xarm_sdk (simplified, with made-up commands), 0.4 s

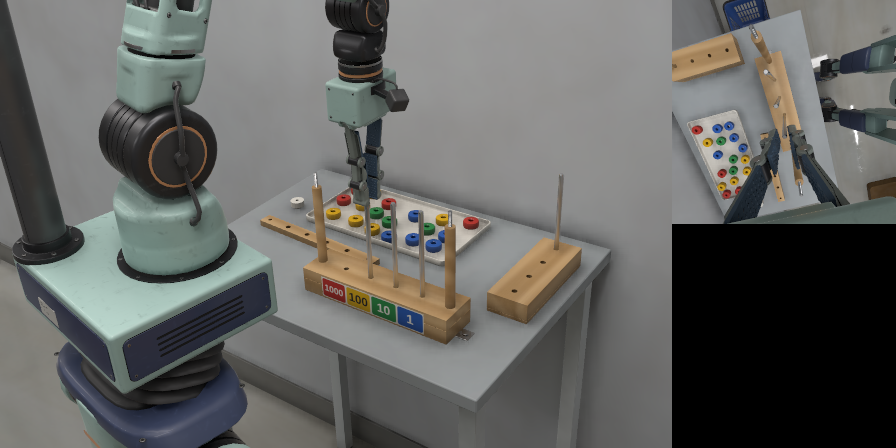R 376 28 206, 0 0 -100, -98 -18 0, 17. Base. Camera -379 -819 781, 55 68 -49, 75 -66 -7
arm.set_servo_cartesian([376.2, 27.9, 206.3, 179.9, 0.2, -79.7])
arm.set_gripper_position(103)
base.move(0.0, 0.0, 0.0)

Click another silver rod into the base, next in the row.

arm.set_servo_cartesian([375.6, 28.1, 225.1, 179.8, 0.2, -79.8])
base.move(-0.1, -0.2, 0.0)
